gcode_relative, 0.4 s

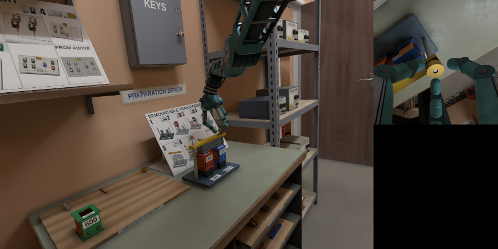R 479 -378 997, -26 -12 -96, -88 -39 28, 36, tips 0 -29 152, 26 15 154, -18 10 150. Base. Camera 29 383 1203, 63 -75 -20, -77 -62 -11

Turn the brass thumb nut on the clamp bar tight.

G91 G1 X0.1 Y0.2 Z0.4 A-0.1 B-0.2 C50.9 S42.1
M100 (thumb) 0.0 1.7 0.0
M100 (index) -0.9 -0.8 -0.5
M100 (middle) -0.6 0.4 0.9
M100 (base) 0.0 0.0 0.1
